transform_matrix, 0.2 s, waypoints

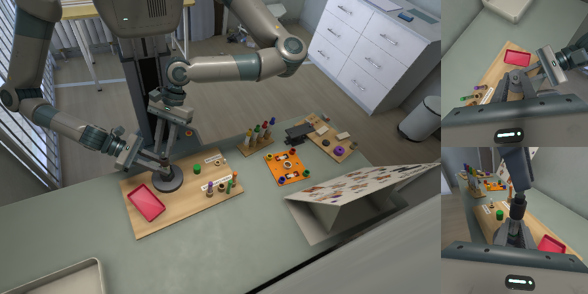R 522 -67 93, 50 77 -41, 84 -54 0, 25. L 521 -70 204, 34 -36 -87, -72 -69 0, 30. Base. Camera 992 -122 847, -53 29 -80, 39 92 8
right matrix: 0.224 0.839 0.497 0.522 0.339 -0.545 0.767 -0.067 0.914 -0.004 -0.407 0.093; gripper: 0.025
left matrix: 0.607 -0.720 0.338 0.521 -0.626 -0.694 -0.356 -0.070 0.490 0.004 -0.871 0.204; gripper: 0.030
base: 0.000 0.000 0.000

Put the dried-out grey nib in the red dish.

right matrix: 0.225 0.838 0.498 0.521 0.338 -0.546 0.766 -0.067 0.914 -0.004 -0.406 0.093; gripper: 0.000
left matrix: 0.596 -0.728 0.339 0.520 -0.630 -0.686 -0.364 -0.071 0.497 0.004 -0.868 0.193
